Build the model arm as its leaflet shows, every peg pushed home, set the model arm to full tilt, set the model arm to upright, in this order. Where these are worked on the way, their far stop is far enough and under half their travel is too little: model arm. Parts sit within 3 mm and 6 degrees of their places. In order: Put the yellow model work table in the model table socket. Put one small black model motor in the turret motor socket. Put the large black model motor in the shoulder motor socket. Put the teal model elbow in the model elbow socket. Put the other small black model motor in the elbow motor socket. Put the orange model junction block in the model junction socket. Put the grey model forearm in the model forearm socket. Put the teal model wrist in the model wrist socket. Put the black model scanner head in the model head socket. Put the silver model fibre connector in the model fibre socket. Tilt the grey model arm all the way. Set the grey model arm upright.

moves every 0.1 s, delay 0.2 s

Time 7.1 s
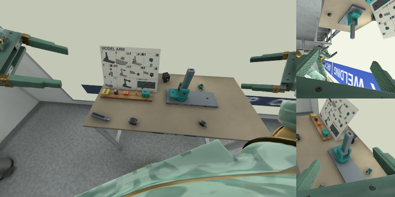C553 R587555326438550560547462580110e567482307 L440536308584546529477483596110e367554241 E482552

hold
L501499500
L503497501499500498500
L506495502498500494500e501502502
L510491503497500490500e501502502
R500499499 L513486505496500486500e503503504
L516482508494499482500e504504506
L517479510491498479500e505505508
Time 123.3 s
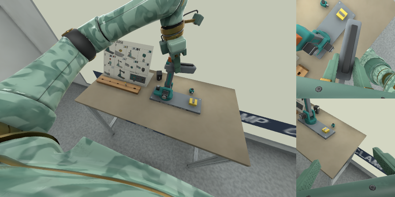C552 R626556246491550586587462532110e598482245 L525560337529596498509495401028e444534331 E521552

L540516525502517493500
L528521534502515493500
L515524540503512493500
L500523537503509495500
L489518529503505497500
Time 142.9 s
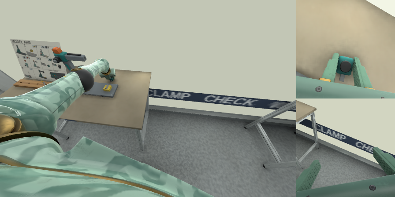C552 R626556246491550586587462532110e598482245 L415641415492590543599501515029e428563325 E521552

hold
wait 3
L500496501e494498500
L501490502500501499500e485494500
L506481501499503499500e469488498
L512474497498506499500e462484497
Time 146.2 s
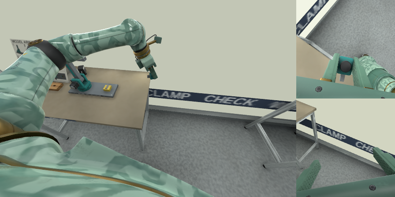C552 R626556246491550586587462532110e598482245 L506580352541591502527490404027e415538328 E521552

L533466469503513498500
L531467467503513498500
L529468466503513499500
L525473468503511500500
L520478472503509500500
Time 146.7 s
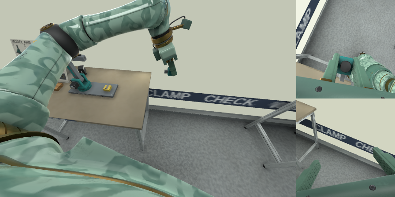C552 R626556246491550586587462532110e598482245 L525562336544590497502495400027e430529331 E521552

L512485480502507500500
L506491488501504500500
L502496495501502499500
L500498499
hold
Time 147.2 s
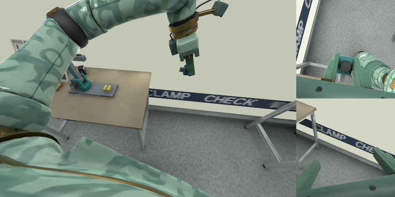C552 R626556246491550586587462532110e598482245 L534552324543590494487500401027e441522331 E521552

hold
hold
B500503500
B501509500
B502516500
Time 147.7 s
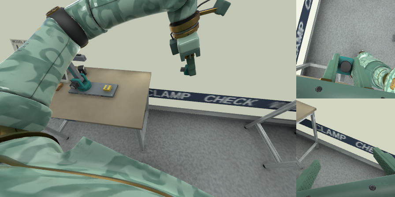C552 R626556246491550586587462532110e598482245 L534551323543590494486500401027e441522331 E521552

B503524500
B504531501
B504538501
B505544500
B506550500
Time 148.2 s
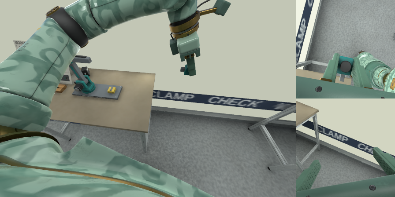C552 R626556246490550586587462532110e600482244 L534551323543590494486500401027e442522330 E521552

B506554501
B507559501
B508563501
B508565501
B508567501
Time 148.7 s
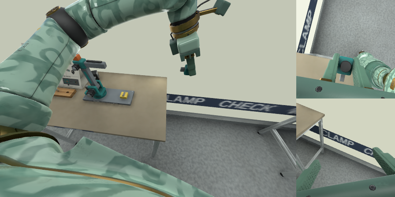C552 R626556246490550586587462532110e601482243 L534551323543590494486500401027e444522329 E521552

B508567501
B508568501
B507567501
B507566501
B507562501
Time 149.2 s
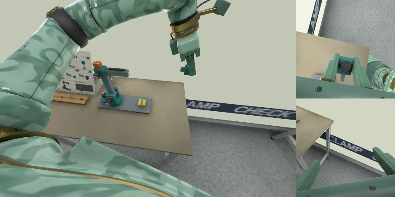C552 R626556246491550586587462532110e601482243 L534551323543590494486500401027e444522329 E521552

B507559500
B507555500
B506550501
B505545501
B505538501
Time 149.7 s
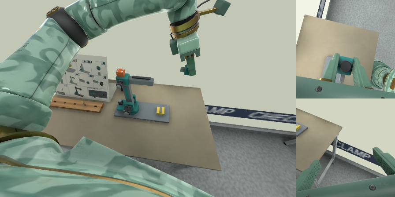C552 R626555246491550586587462532110e601482243 L534551323543590494486500401027e443522329 E521552

B504531501
B503524500
B502517500
B501510500
hold
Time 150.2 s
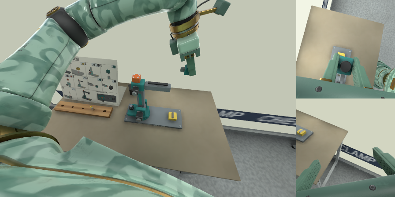C552 R626555246491551586587462532110e599482244 L534551323543590494486500401027e442522330 E521552

hold
hold
hold
hold
L501503499
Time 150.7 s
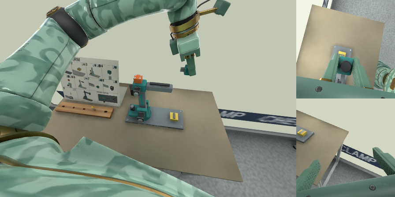C552 R626556246491550586587462532110e598482245 L534551323543590494486500401027e441522331 E521552

L503508499
L505517499502499500500
L507526499503499501500
L507535498502499501500
L505540498
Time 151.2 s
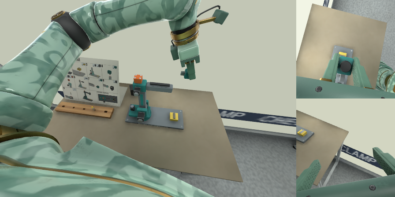C552 R626556246491550586587462532110e598482245 L536555323543590496487502401027e442524331 E521552

L499536498498501499500
L492529499497502498500
L489517500498501499500
L491507500
L496502500
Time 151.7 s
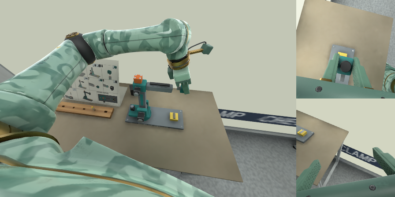C552 R626556246491550586587462532110e598482245 L536576322543590494486501401027e441536332 E521552

hold
hold
hold
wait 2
L498498499499500500504
L497497499
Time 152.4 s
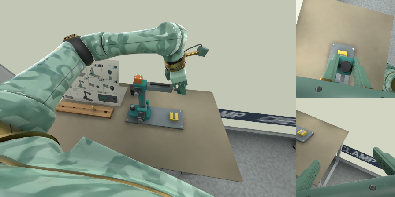C552 R626556246491550586587462532110e598482245 L534577323543590494486500401027e439537332 E521552

L496497500500500499500
L496498500
L496500500
L496500500
L495500500
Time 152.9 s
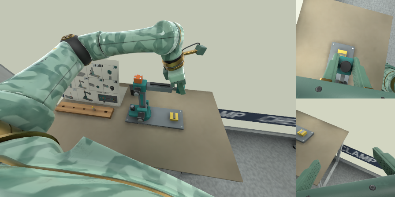C552 R626556246491550586587462532110e598482245 L533576323544590494486500401027e437537332 E521552

L495499500
hold
L498500500
hold
hold
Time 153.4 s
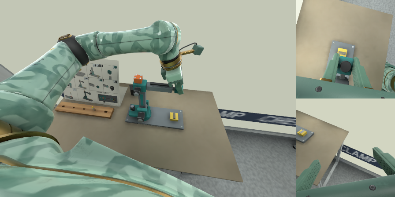C552 R626556246491550586587462532110e598482245 L531576323544590494486500401027e435537332 E521552

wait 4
L499500500
hold
hold
hold
L496500500
L493500500
L491500501
L492500501
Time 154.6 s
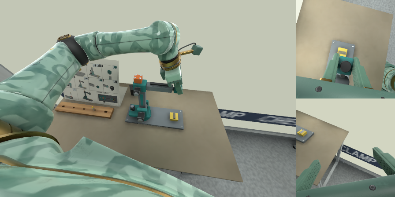C552 R626556246491550586587462532110e598482245 L530576323544590494486500401027e434537331 E521552

L491501501
L489501501
L487501501
L487501501
hold
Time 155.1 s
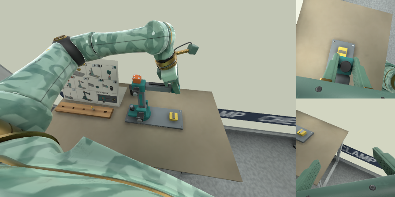C552 R626556246490550586587462532110e597482245 L527575323545589494486500401027e430538331 E521552

hold
hold
L487501501500500502500
hold
hold
L492501501
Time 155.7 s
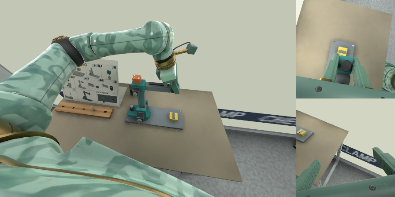C552 R626556246490550586587462532110e597482245 L526575323545589493486500401028e429538331 E521552

L496501500
L497501500
L499501500
L499500500
L500500499
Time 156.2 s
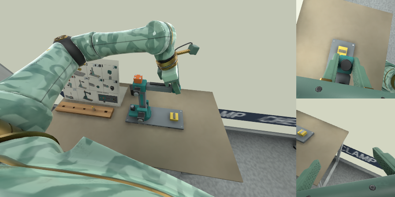C552 R626556246491550586587462532110e598482245 L528576323544589493486500401027e431538331 E521552

hold
hold
L501500499500500501525
hold
hold
L500500499500500500500
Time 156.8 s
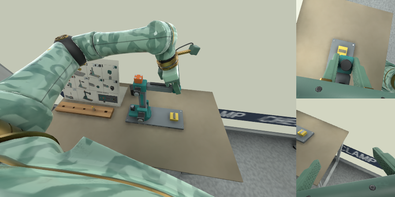C552 R626556246491550586587462532110e598482245 L528576323544590494486500401027e432538331 E521552

hold
L500499500
hold
hold
hold
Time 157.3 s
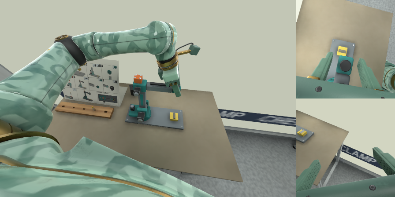C552 R626556246491550586587462532110e598482245 L528576323544590494486500401052e432538331 E521552

L498496500
L495491500
L491483501
L488477502
L483472505502502501500
L479470509505505503500
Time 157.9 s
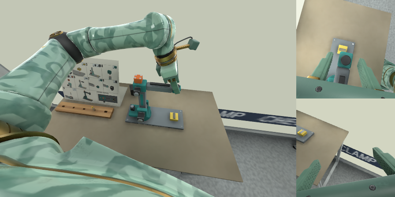C552 R626556246491550586587462532110e598482245 L525570324544590494486500401052e431535331 E521552

L475471516509508505500
L473474523512509507500
L473479526514509508500
L473484528515509509505
L472490530515508509500
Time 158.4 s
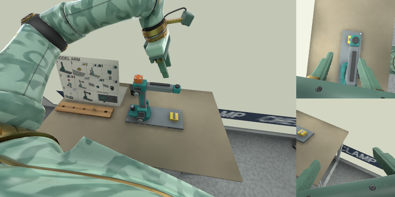C552 R626556246491550586587462532110e598482245 L513555332537593503474513404052e423524330 E521552

L472496531514508508503
L472506531514509509500
L473517530514510509503
L474526528512511509500
L476532526510512509503
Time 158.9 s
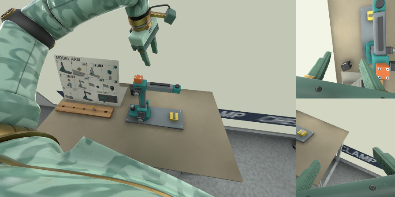C552 R626556246491550586587462532110e598482245 L498554349524594523455532417063e416522327 E521552

L478537523508513510500
L480540520505514510500
L482540518503515511500
L484539516501514512500
L485538514500513513500
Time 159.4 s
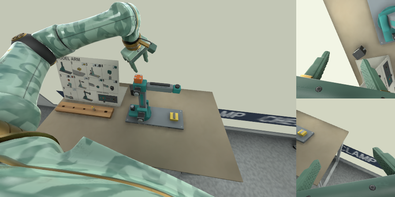C552 R626556246491550586587462532110e598482245 L486574361514594531430532436066e409535326 E521552

L485536513499513513500
L485535512499512513500
L486535512500512514500
L486536512500512514500
L487536511500511513500
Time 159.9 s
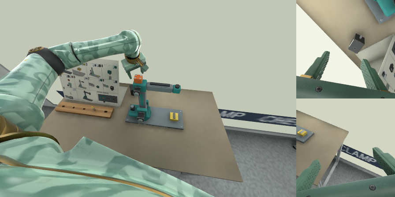C552 R626556246491550586587462532110e598482245 L477595369498596528411511456066e410544326 E521552

L488535510501510511500
L490532509501508508500
L493523506501504505500
L497514502
hold
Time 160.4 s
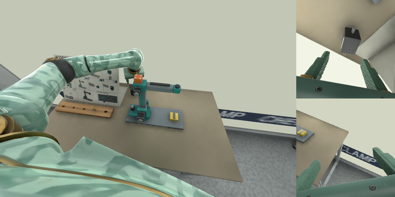C552 R626556246491550586587462532110e598482245 L470613375484594530404492474066e415553326 E521552

L500501500
hold
L500499500500501500500
hold
hold
L500504498
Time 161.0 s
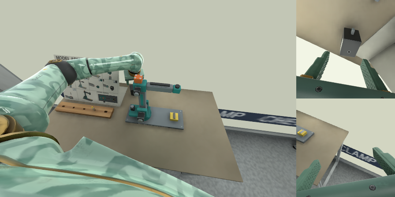C552 R626556246491550586587462532110e598482245 L470616375483594531404491474066e415554325 E521552

L499511497
L497522496
L496530497
L495530499
L496526501
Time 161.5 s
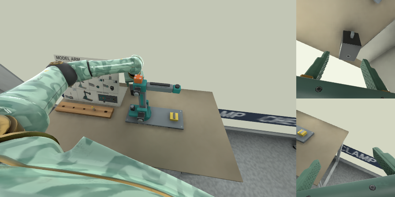C552 R626556246491550586587462532110e598482245 L469621374483594530404491475066e415557325 E521552

L497520502
L498514502
L499509501
L499505501
hold
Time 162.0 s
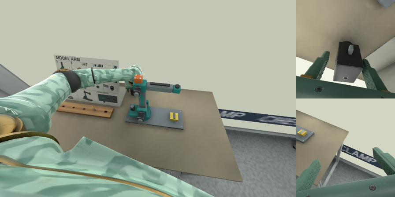C552 R626556246491550586587462532110e598482245 L468634375483594530404491475066e416563323 E521552

hold
hold
L500500500500500500496
hold
L500500499500500500496
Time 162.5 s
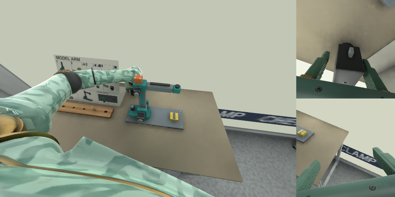C552 R626556246491550586587462532110e598482245 L467635375483594531404491475064e416563323 E521552

hold
L499499500500500500496
L500499500
L500499500500500500496
hold
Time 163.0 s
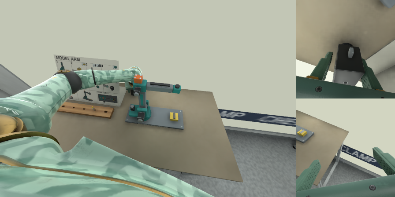C552 R626556246491550586587462532110e598482245 L467635375483594531404491475054e416563323 E521552

hold
hold
L500500499501500500496
hold
L500500500500500500497
hold
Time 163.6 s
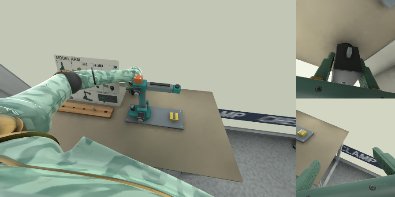C552 R626556246491550586587462532110e598482245 L467635375483593531404491475046e416563323 E521552

L500500500500500500496
hold
L499499499500500500496
hold
L500499500
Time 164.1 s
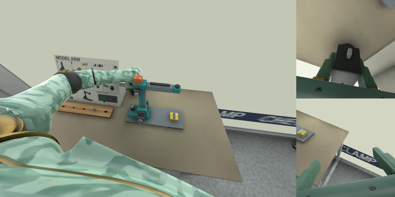C552 R626556246491550586587462532110e598482245 L467635375483594531404491475042e417564323 E521552

hold
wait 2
L500495500
L501489500
L507480500499502499500
L516472499498505497500
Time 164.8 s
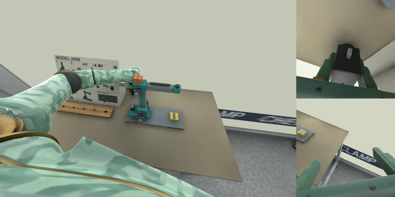C552 R626556246491550586587462532110e598482245 L467635375483594531404491475042e416563323 E521552

L529467499498509494500
L540465498497512492500
L545467496497515491500
L546469495498516490500
L546469494498516490500
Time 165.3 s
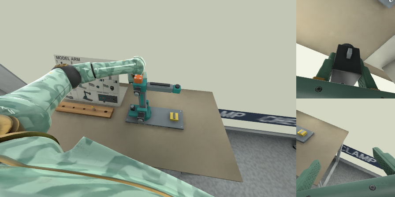C552 R626556246491550586587462532110e598482245 L477622375492595530401497485042e419558325 E521552

L545469492498516490500
L545469491499516490500
L544470489500515490500
L543469488501516490500
L541468487501516491500
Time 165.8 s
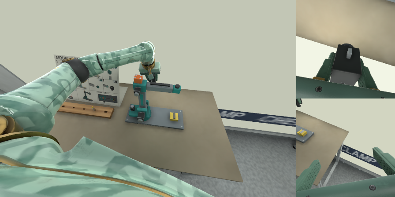C552 R626556246491550586587462532110e598482245 L505603371520595523403517517042e428554328 E521552

L540469485501516491500
L538470483502517491500
L535470481503517492500
L533471479503517493500
L531473477503517494500
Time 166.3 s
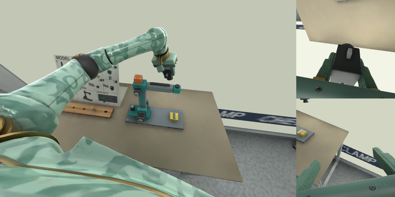C552 R626556246491550586587462532110e598482245 L528586364542589515417532546042e438551330 E521552

L528476476504517495500
L525480475505518497500
L522482474505518498500
L519486474505517499500
L516491473506517500500
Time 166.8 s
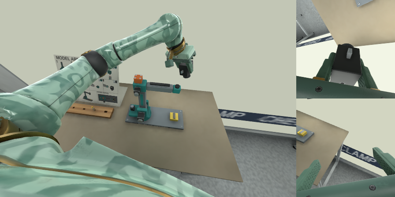C552 R626556246491550586587462532110e598482245 L544573351554584505440534573042e448548330 E521552

L511496475506517502500
L508500476506517504500
L504504477507517505500
L501507478508516506500
L498509480508516506500
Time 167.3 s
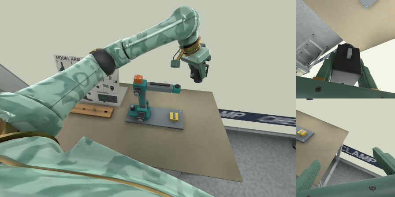C552 R626556246491550586587462532110e598482245 L552569337553585496467524591042e456546329 E521552

L496509482507516506500
L494509482507515506500
L492510483507515507500
L486510486507515506500
L481510489506513505500
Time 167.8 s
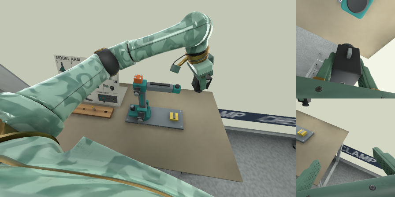C552 R626556246491550586587462532110e598482245 L551574327542591495495508600042e459546328 E521552

L483507493503508503500
L488504498501503502500
L494501500
hold
hold
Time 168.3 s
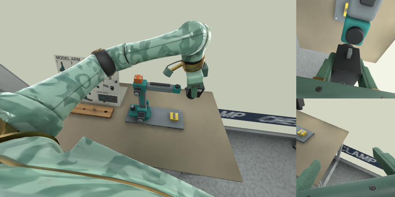C552 R626556246491550586587462532110e598482245 L544578322534594496514500599042e456547329 E521552

hold
L496501498500501500504
L493502496499501500500
L493501497
L494500499
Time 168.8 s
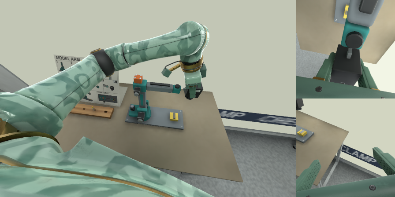C552 R626556246491550586587462532110e598482245 L542579321533594495514500599042e455547329 E521552

L495499500
L495499501
L495499501
L496500500
L497500500
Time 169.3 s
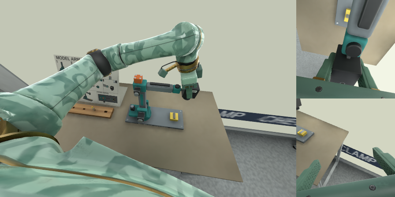C552 R626556246491550586587462532110e598482245 L539579321533594495514501599042e452547329 E521552

L498499500
hold
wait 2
L496499500
L494499500
L492500501
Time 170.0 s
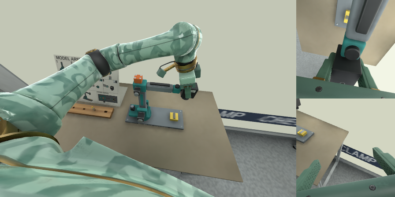C552 R626556246491550586587462532110e598482245 L538579321533594494514501599042e451547330 E521552

L492500500
L492500501
L490500501
L488500501
L488500501
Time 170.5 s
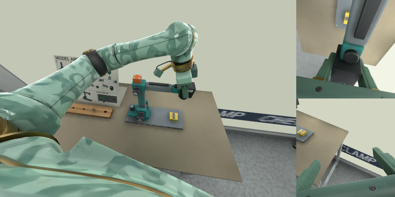C552 R626556246490550586587462532110e597482245 L536579322534594494515501599042e447548330 E521552

L487500501500500501500
hold
hold
L489500501
hold
